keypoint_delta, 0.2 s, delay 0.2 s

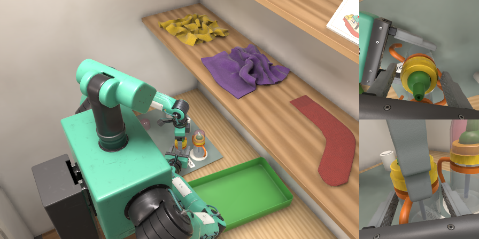R -10 1267 1116, 22 16 96, 98 -1 -22, 70. L -12 1219 1112, 0 100 0, 3 0 100, 72. Base. Camera 1339, -1 69 72, 100 1 0

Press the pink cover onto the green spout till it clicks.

R487489450501503500501502500 L491439512473500495518500499 B500500500
